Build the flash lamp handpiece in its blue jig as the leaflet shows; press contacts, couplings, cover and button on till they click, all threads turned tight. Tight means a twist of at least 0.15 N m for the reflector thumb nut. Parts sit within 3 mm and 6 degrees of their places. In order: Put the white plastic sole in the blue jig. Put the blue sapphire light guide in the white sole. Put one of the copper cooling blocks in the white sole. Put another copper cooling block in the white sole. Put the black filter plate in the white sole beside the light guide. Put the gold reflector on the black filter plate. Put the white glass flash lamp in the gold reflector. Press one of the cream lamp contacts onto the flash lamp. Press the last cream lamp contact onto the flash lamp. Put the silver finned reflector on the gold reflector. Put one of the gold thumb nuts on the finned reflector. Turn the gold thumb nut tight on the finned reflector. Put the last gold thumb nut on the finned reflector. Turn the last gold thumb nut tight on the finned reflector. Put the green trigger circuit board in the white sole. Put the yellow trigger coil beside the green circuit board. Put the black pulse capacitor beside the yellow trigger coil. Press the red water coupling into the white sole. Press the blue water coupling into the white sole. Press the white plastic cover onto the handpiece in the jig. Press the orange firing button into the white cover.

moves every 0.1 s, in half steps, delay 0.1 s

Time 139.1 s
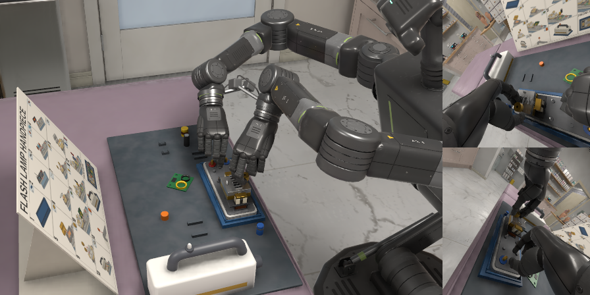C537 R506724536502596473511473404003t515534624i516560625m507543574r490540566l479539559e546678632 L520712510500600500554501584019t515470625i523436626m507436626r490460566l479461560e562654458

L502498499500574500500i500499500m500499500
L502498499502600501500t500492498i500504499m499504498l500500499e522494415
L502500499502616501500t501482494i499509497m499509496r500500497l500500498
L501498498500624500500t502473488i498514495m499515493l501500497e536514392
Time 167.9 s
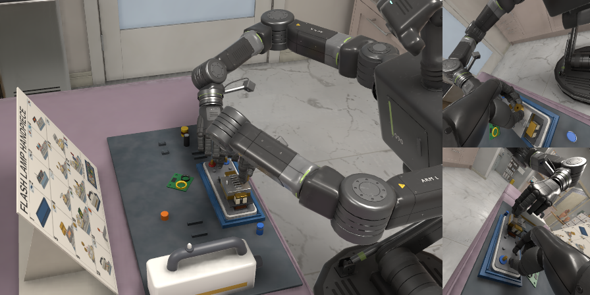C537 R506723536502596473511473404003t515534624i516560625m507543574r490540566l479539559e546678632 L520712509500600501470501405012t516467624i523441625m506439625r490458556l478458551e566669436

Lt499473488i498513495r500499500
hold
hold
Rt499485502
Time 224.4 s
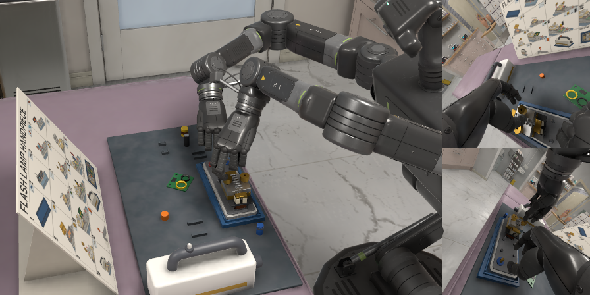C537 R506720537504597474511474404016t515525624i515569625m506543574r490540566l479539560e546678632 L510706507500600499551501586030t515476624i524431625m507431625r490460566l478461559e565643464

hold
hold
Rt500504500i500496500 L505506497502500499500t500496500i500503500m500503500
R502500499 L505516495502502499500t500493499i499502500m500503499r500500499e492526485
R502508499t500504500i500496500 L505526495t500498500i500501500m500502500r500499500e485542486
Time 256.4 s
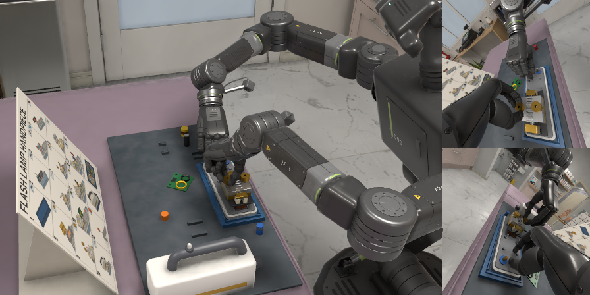C537 R506723536503597474511474404003t515534624i516561625m506544574r490540566l479539560e546679632 L510712506501600500557499418012t515467624i524438626m507441624r491460559l479461554e571671426

Rt497485502 L502498499500598500500
L502498499501606498500
L502498499501616498500r500499499l500499499
L502498499500614500500e458484621
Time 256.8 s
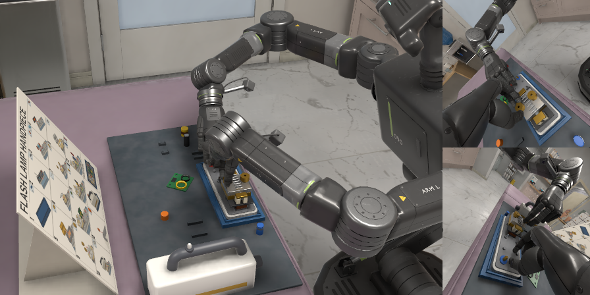C537 R506724536503597474511474404002t515535624i516561625m506544574r490540566l479539560e546679632 L510712506500600499491499400012t515466624i524438626m507441624r490459558l479460552e564675441

Rt497484502 L502498499500608500500t503478491i498516494m499510495r500499499e467460634
L503498497498576501500t503477491m499511495r500499499l500499499
L503496497498536501500t503480493i497515495m499509496
L504496495500510500500t502483494i497513495m499508496r500499499
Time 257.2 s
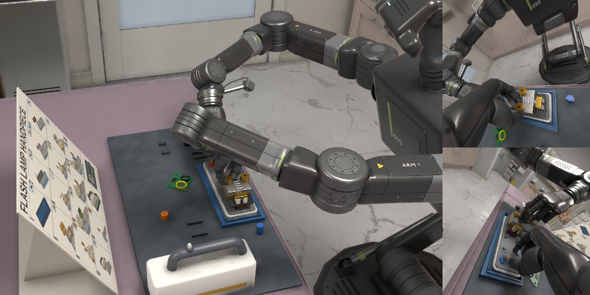C537 R506724536503596474511474404002t515535623i516561625m506544574r490540566l479539560e546679632 L510712507500600500434500425012t514467624i525439626m506441624r490458556l478458551e559670459

Lt503481493i497514495m499509496
Rt498484503 L501498496t504478491i497516494m499510495
Lt505475490i497517494m500512494
hold
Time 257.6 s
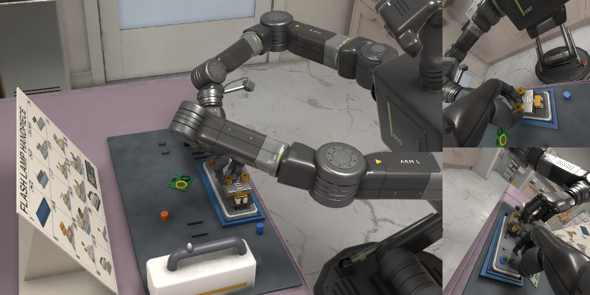C537 R506724536503597474511474404003t515534624i516561625m506544574r490540566l479539560e546679632 L510712506500600500432500426012t514466624i524438626m505441624r490458556l478458551e559670460

L501498496498494501500t503484494i498511496m500508496
L501498496498480501500t500496499i499502499m499502499
L501498496498460501500t500501500i499499500m499499500
L501498496500426500500t500501500i499498500m499499500e521502402
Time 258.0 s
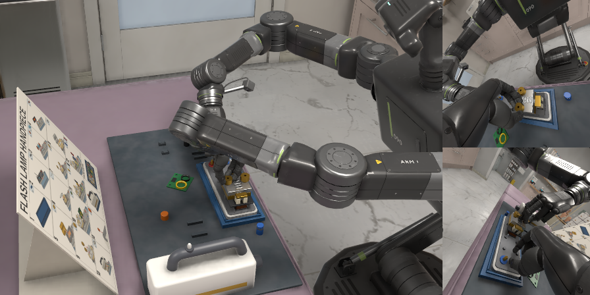C537 R506724536503596474511474404003t515534624i516561625m506544574r490540566l479539560e546679632 L510712506500600499438499421014t513467624i525438626m505440625r490458556l478458551e560671455

L501498496500398500500t501502500i500498500m500499500
L504496495502384501500t501502500i500498500m500498500
L502496499501384502500t501504500i500497500m500497500e545472396
L502496501501394502500t500503500i499497500e543444427
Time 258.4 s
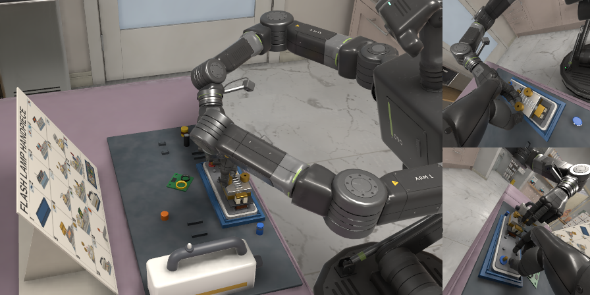C537 R506724536503597474511474404003t515534624i516561625m506544574r490540566l479539560e546679632 L510712506501600498501498400019t514469624i525434626m505437625r490458556l478458551e568668432

L501498502502402501500i499498499m500498499e537426456
L504496501504408501500t500501500m500499500r500501502l500501502
L504498501504416501500t501501500i500501499m501499500r500501504l500501503
L504498501501418502500i500501500r500503505l501502506e518416517
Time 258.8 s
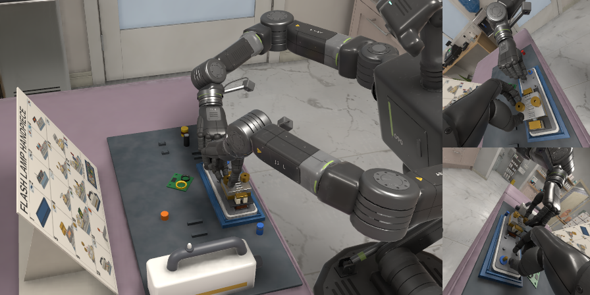C537 R506724536503597474511474404003t515534624i516561625m506544574r490540566l479539560e546679632 L510712506501600499563499422024t514472624i524432625m505434625r490458557l478459552e574653427

Rt498485503 L504498501500418500500r500501506l500501504
L502498501500418500500e498452537
Rt498485503 L502498501502416501500r500499503l500500502e485484537
L501498502502404501500r500500502
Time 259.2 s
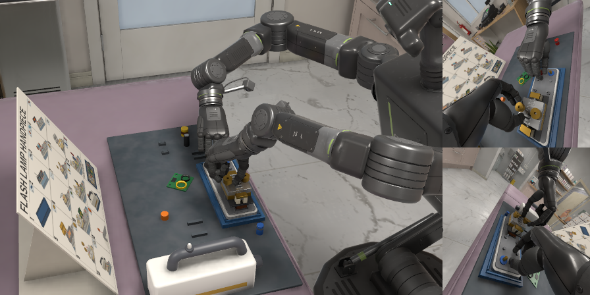C537 R506723536503596474511474404003t515534624i516561625m506544574r490540566l479539560e546679632 L510712506501600500594499467024t515472624i524433625m506434625r490460563l478460556e574643434

L501496502500390500500r500500502
L501498502500384500500l500500501e474478601
L501498502498382499500r500500501e465512596
L502498501498382499500e455562579
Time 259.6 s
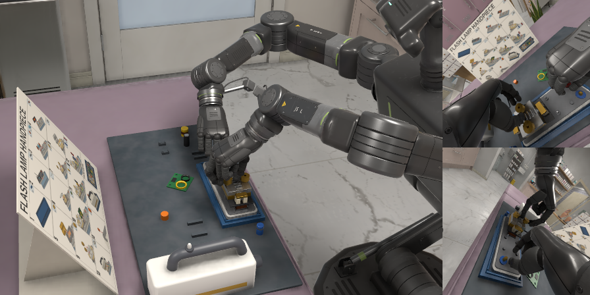C537 R506723536503597474511474404003t515534625i516561625m506544574r490540566l479539560e546680632 L510712506500600501592500539024t515473624i524433625m506434625r490460565l478460558e569640451

L504500501501390498500l501500501e450596567
L504502499501428498500l501501501
L504504499499470498500e486536521
Rt497484502
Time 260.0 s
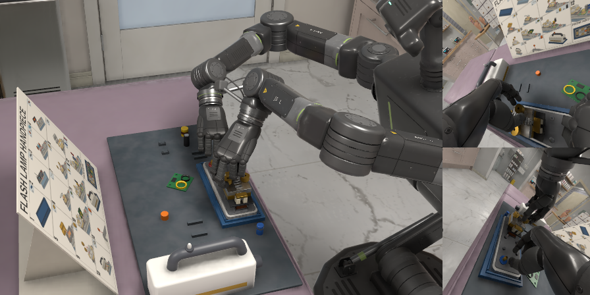C537 R506723536503597474511474404003t515535625i516561625m506544574r490540566l479539560e546679632 L510712506500600501553500585024t515473624i524433625m506434625r490460566l479461559e562652459

hold
Rt497483502
L502498501500504500500t500496500i500505500m500504500
L502500501500514500500e498518485
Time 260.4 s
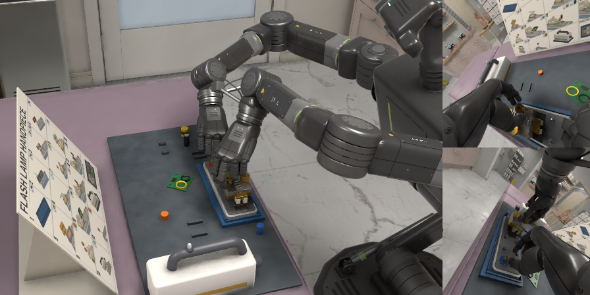C537 R506723536503597474511474404003t515534624i516561625m506544574r490540566l479539560e546679632 L510712506500600500553500585023t515472624i524434625m506435625r490460566l479461559e562653459

L501498498500538500500i500505500
L501500496501566498500t500497500i500505500m500504500
L501498496500590500500t500502500i500505500m500504500
L501500496502608501500i500501500m500504500
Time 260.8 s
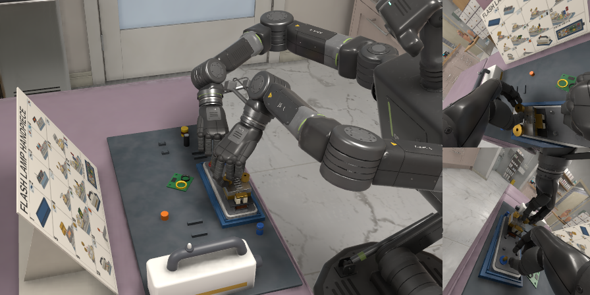C537 R506723536503596474511474404003t515534624i516561625m506544574r490540566l479539560e546679632 L510712506501600500582499557016t515470624i524439626m506440625r490460566l479461559e564655449

Rt498484501 L501500498502616501500t500495499i499503499m500501500e532514399
L502498499502620499500t501482495i498507497m500503498r500500498l500500498
L502498501500614500500t503474491i497513495m500509495r500500497
L502498501502606501500t503473490i497517494m500511494l501500497
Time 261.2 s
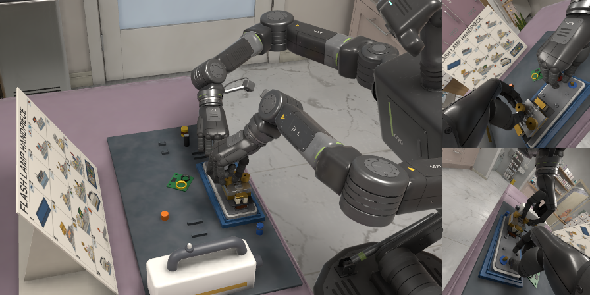C537 R506724536503597474511474404004t515533623i516561625m506544574r490540566l479539560e546679632 L510712506501600499598498482013t515467624i524438626m506442624r490460564l479461558e570659431

Rt498485503 L500496500502598501500r500500497e518532457
L500496500502594501500t503476491m499511495r500500497l501499497
L502498501502592501500i497518493
Rt498485503 L502498499502596499500t503476490r500500497l500500498e489546509
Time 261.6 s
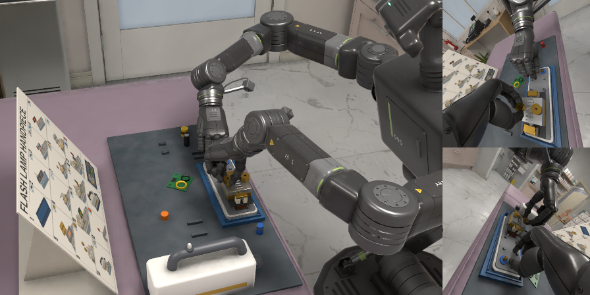C537 R506724536503597474511474404003t515534623i516561625m506544574r490540566l479539560e546679632 L510712506500600499572499431012t515467624i524439626m506442624r491460561l479460555e572664425

Rt498485503 L502498499501596498500l500500498
L502498499500596500500r500499497l500500498
Rt498485503 L502498499500606500500e463528573
L502498499500614500500
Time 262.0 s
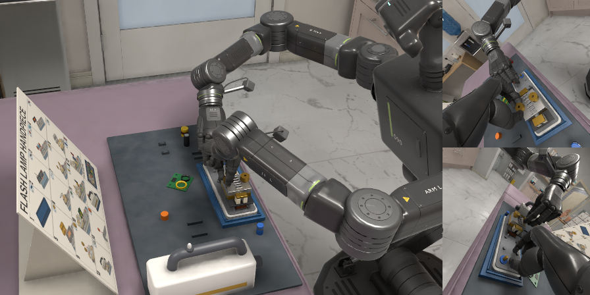C537 R506724536503597474511474404003t515534623i516561625m506544574r490540566l479539560e546679632 L510712506500600499515499401012t515466624i524438626m506442624r491459558l479460553e569673430

L502498499501616498500r499499499l500499499e457492623
L503498497499610498500e464470637
L503498497498584499500t502484494i498515494m500508496r499499499l500499499
Rt497485504 L503496497499546502500t503482494i498516494r500499499l500499499
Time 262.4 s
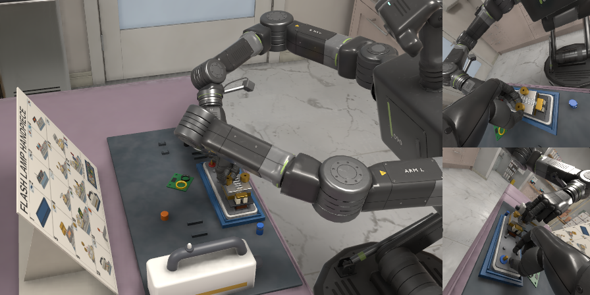C537 R506724536503596474511474404002t515535623i516561625m506544574r490540566l479539560e546679632 L510712507500600500437500422012t514467624i524439626m506442624r490458557l479459552e560671457

Lt503484495i498514495
Lt503481493i497514495r500499499
Lt504478491i496516494m499510495
L502498499500500500500t505475490i496517493m499511494
Rt498484502
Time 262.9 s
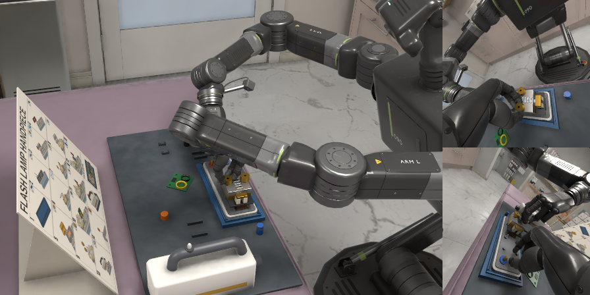C537 R506723536503597474511474404002t515535625i516561625m506544574r490540566l479539560e546679632 L510712507500600501432500427012t513467624i524439626m506442624r490457556l478458551e559671460

Rt498483501 Lm500511495
hold
L502498499500500500500
hold
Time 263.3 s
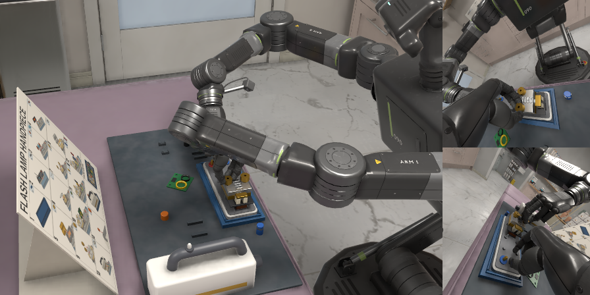C537 R506724536503597474511474404003t515534624i516561625m506544574r490540566l479539560e546679632 L510712507500600501432501427012t514467624i523439626m506442624r490457556l478458551e559671460

hold
Rt497484502
Lt505477491i498516494m499510495
L501498496498488501500t503488497i499508498m500505498
Rt497484503 L502496494496472501500t500501500i499500500m501500500e506494462
L502496492496444501500i499499500m500499500
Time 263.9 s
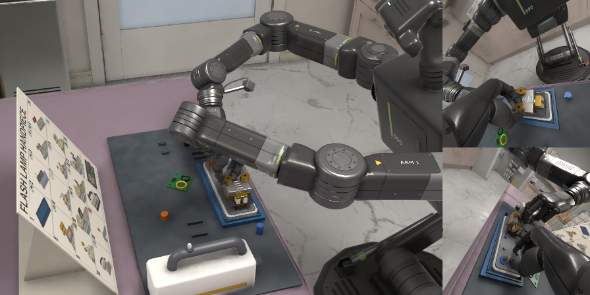C537 R506724536503596474511474404003t515534623i516561625m506544574r490540566l479539560e546679632 L510712507500600500437500422013t513468624i524438626m506441625r490457556l478458551e560671457

L502498492498412499500t500502500i499499500m500499500
L502498494500390500500t501502500i500499499m500499499e537496373
L501498496500384500500t501503500i500497499m500499499
L501498498502388501500t501504500i500496499m500497499r500502503l500501501e544460410
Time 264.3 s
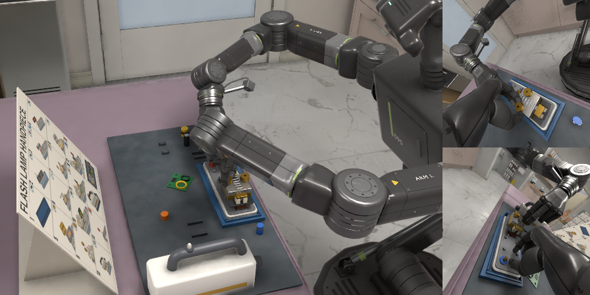C537 R506723536503597474511474404004t515534624i516561625m506544574r490540566l479539560e546679632 L510712506501600498498498400020t514470624i524435626m506436625r490457556l478458551e566669435

Rt498485503 L502498501503394503500m500497499r500502506l501502505
L504496501503402503500m500497500r500501505l500501504
L504496501502412501500t501500500i500501500r500500503l500501503
Rt498485502 L502496501502416501500m500500501r500500502l500500502e518418509
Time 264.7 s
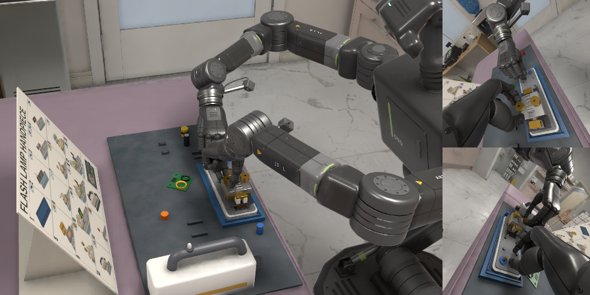C537 R506723536503597474511474404003t515534625i516561625m506544574r490540566l479539560e546679632 L510712505501600499562499421025t514473624i523432625m506433625r490459561l478460555e573657426

L503498503502416501500r500500502
L503498503502416501500r500500502e502440536
L504500501500414500500r500500502l500500502e491478533
L502500501500406500500r500500502
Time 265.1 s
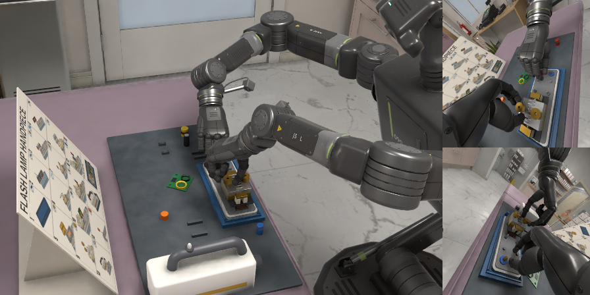C537 R506723536503597474512474404003t515534624i516561625m506544574r490540566l479539560e546679632 L510712506501600500595499468024t515473624i523433625m506434625r490459564l478460557e574645432

L502498501500394500500r500500502
L499496502500386500500l501500501
L501498502500384500500r500501501l501500501
L501498502498382499500e458542590
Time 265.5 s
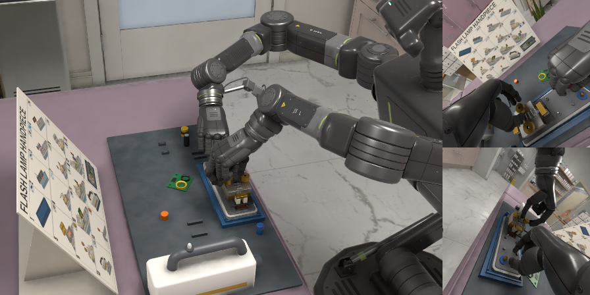C537 R506723536503597474512474404003t515534624i516561625m506544574r490540566l479539560e546679632 L510712506500600501591499541025t515473624i523433625m506434625r490459565l479460559e569642447

L502498501498382499500l500501501e451588580
L504502499499410498500e461590558
Rt498484502 L506502500499454498500
hold
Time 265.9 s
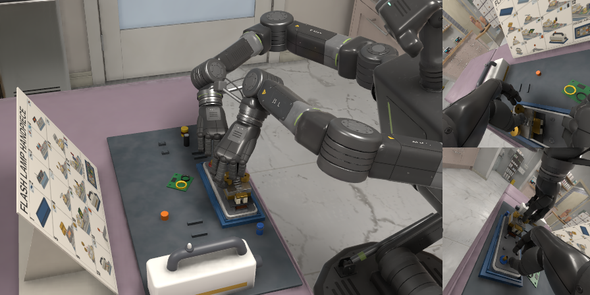C537 R506724536503597474511474404003t516534624i516561625m506544574r490540566l479539560e546679632 L510711506500600500552500585025t515473624i523433625m506434625r490460566l478461560e562655459

L504500499500498500500
hold
hold
L502500499501502498500t500498500i500503500m500504500
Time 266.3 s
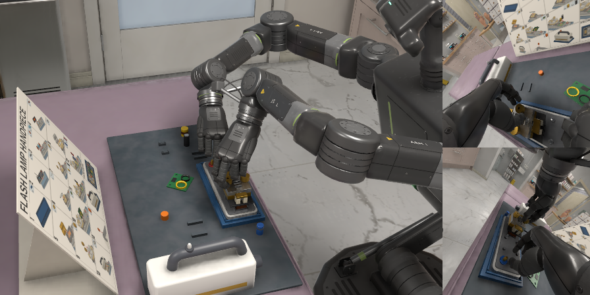C537 R506724536503597474511474404003t515534624i516561625m506544574r490540566l479539560e546679632 L510712506500600500551500586025t515473624i523433625m506434625r490460566l478461560e562655459

L502500499501512498500t500496500i500504500m500505500
L501498498500528500500i500504500m500505500
L501498498500554500500t500497500i500504500m500505500
Rt498485503 L501498498502580501500t500501500i500504500m500505500e512510427
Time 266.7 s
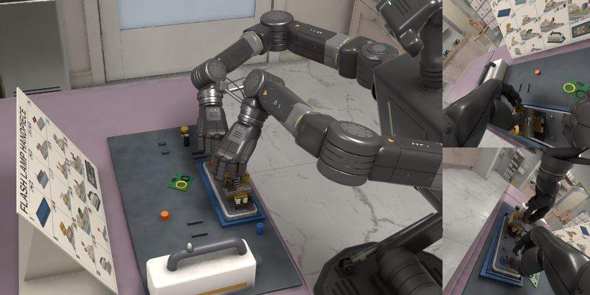C537 R506724536503596474511474404003t515534624i516561625m506544574r490540566l479539560e546679632 L510712506500600500567500574017t515470624i523438625m506439626r490460566l478461560e563655454

L501498498502602501500i500505500m500506500
L501500498502614501500t500494498i500502499m500502498
L502498499500620500500t501481495i499506498m500505497r500499498l501499498
L502498499500618500500t503471490i498511496m499509495r500500497
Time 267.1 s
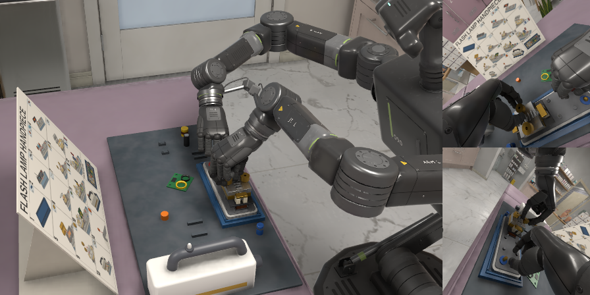C537 R506723536503597474511474404003t515534624i516561625m506544574r490540566l479539560e546679632 L510712506501600500600499508015t515470624i524439625m506442625r490460566l479461559e568659435

L501498498500610500500t503472490i498513495m499511495l501499497
L500498500502602501500t502474490i497516494m499512494r500500497
L500498500502598501500i497518494m500511495r500500497l500500498
L500498500502594501500i497518493r500500497l500500498e503538490
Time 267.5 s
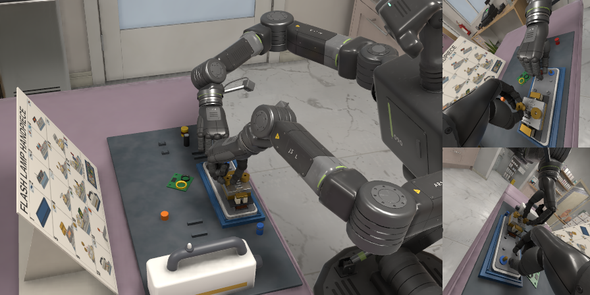C537 R506723536503597474511474404003t515534624i516561625m506544574r490540566l479539560e546679632 L510712506501600499580499440010t515466624i524438626m505445624r490460562l479460556e572667425

L502498501500592500500r500500497l500500498
L504498501500596500500e482530526
L504498501500596500500r500499497l500499498
L504498499500602500500
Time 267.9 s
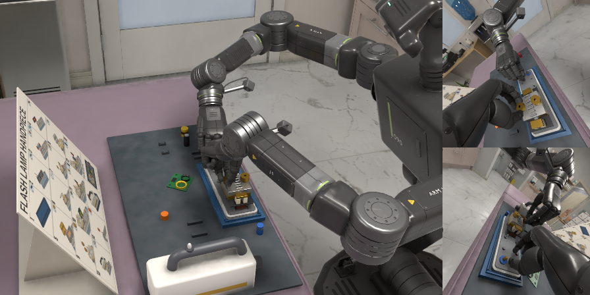C537 R506724536503597474511474404003t516534624i516561625m506544574r490540566l479539560e546679632 L509712506500600500536500407010t514466624i525439626m506444625r490460559l479460554e570672427

L504498499498612499500
L505498497498616499500t505476490r499499498l500499498e457494617
L507500498499614498500e464466631
Rt497484502 L505498495498596499500t505477491m499509496r500499499
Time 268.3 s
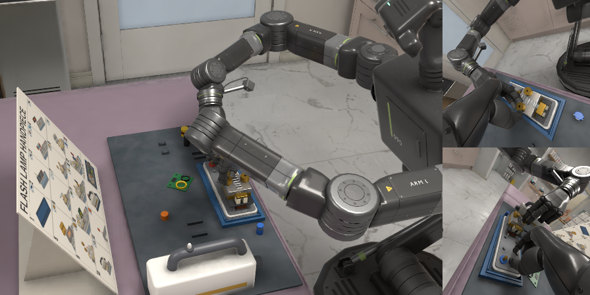C537 R506724536503597474511474404002t516535624i516561625m506544574r490540566l479539560e546679632 L509712507499600500462500407009t514466623i525438626m506444625r490459557l478459552e563675443

L505498495498558499500t505475490i496518493m499509495r500498499
L504498493496522499500t505476490m500509496
Lt506477491m500507496
Lt506475490m500508496
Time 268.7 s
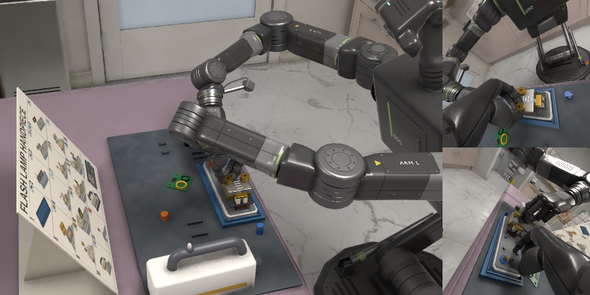C537 R506724536503597474511474404003t515535624i516561625m506544574r490540566l479539560e546679632 L509712507500600501433501426009t514466623i525439626m506445624r490457556l478458551e559671460

L502498499500500500500i495519493
Rt497483503 Lt506475490i495519492
hold
hold
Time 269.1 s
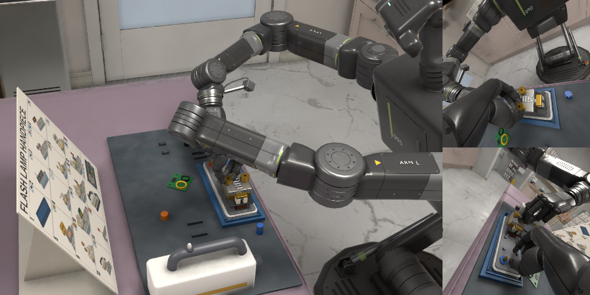C537 R506723536503597474512474404004t515533624i516561625m506544574r490540566l479539560e546679632 L509712507500600502432501426009t515466624i523438626m505446624r490457556l478458551e559671461

Lm500506497
L502498499500500500500
Rt498485502
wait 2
L502498499498494501500t503484495i499512496m500503499
L504498495496480501500t500497500i500502500m500501500e505494468
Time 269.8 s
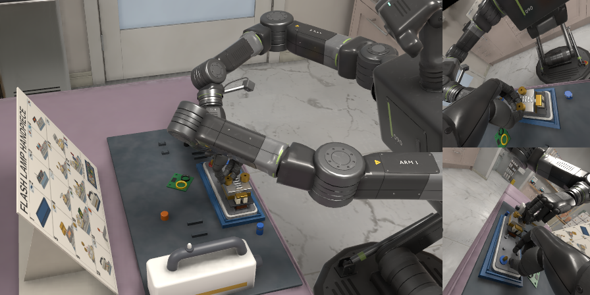C537 R506724536503597474511474404003t515534624i516561625m506544574r490540566l479539560e546679632 L509712507500600501432501426009t515466624i523438626m505447624r490457556l478458551e559671461

L504498493496456501500t500501500i500499500m500499500
L505498491498424499500t500501500i499498500m500499500
L504500493500398500500t501502499i499498499m500499499e535506373
Rt497484503 L504498493502386501500t501502499i499498499m500498499e544490377
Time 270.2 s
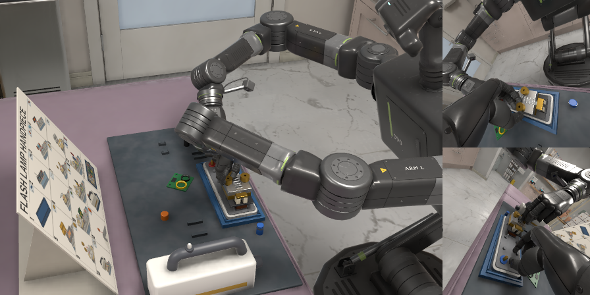C537 R506724536503596474511474404003t515535624i516561625m506544574r490540566l479539560e546679632 L509712506500600498464498407014t513468624i523435626m505443625r490457556l478458551e563671442

L504498495502386501500t502505499i500496499m500492499r500502502l500501502e544474400
L503498497502394501500t501504501i500496500m501491500r500501504l500501503
L502498501502402501500i501498500m501492500r500502507l501502506
L502496501502408501500i501501500m501496500r500501506e527430476
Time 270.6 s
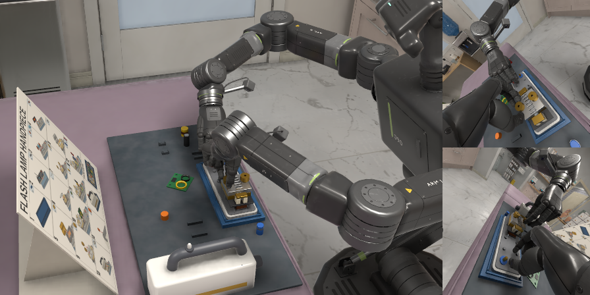C537 R506723536503597474512474404003t515534624i516561625m506544574r490540566l479539560e546679632 L510712506501600498538498407025t515473624i523431625m505434625r490458558l478459553e571664427

L502496501502414501500m501500500r500501503l500500503
L502498501502416501500i500502500r500500502l500500502
L504500501500414500500m500502501r500500502l500500502e499454525
L502498501500412500500l501501502e489478530
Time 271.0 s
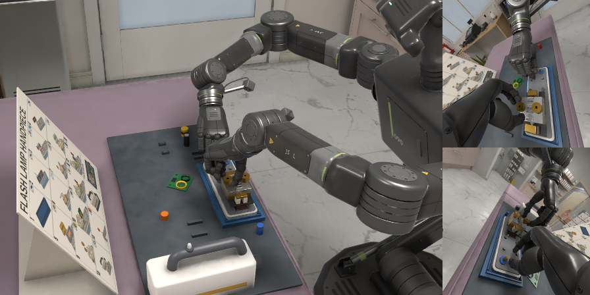C537 R506723536503597474512474404003t515534624i516561625m506544574r490540566l479539560e546679632 L510712506501600499579499439026t515473625i524433625m507432625r490459563l478460557e574653427

L502498501500406500500r500500502
Rt498485502 L499496502499396502500
L501498502499386502500
L501498502500382500500
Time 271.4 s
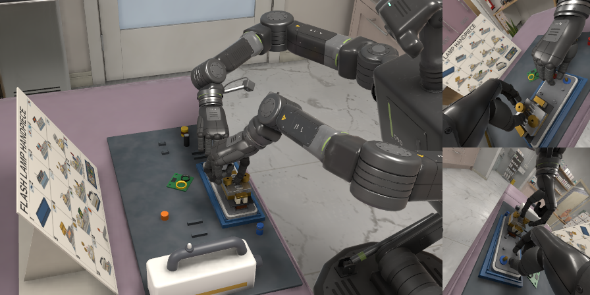C537 R506723536503597474511474404003t515534624i516561625m506544574r490540566l479539560e546679632 L510712506501600500600499508025t515473625i524433625m506434626r490459566l479461559e569647440

Rt498485503 L502498501500382500500e463522596
L502498501498382499500e456568592
L504500501499404498500e465572573
L504502499499444498500
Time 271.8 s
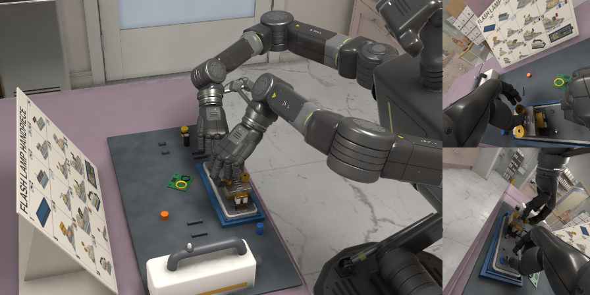C537 R506723536503596474511474404003t515534624i516561625m506544574r490540566l479539560e546679632 L510711506499600501564500577025t515473625i524433625m506434626r490459566l479461559e562655457

hold
Rt498484502
Rt498484502 L504500499501500498500
L502500501t500497500i500502500m500503500
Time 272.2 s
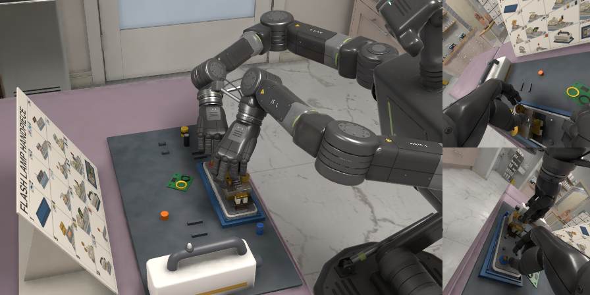C537 R506723536503597474511474404003t515534624i516561625m506544574r490540566l479539560e546679632 L510711506500600500552500586025t515473625i524433625m506434626r490459566l479461559e561656459

Rt498484502 L502500501501502498500t500494500i500505500m500506500
L500498500500504500500
L501498498500506500500t500500499i500505500m500506500
L501498496500506500500t500501499i500505500m500506499
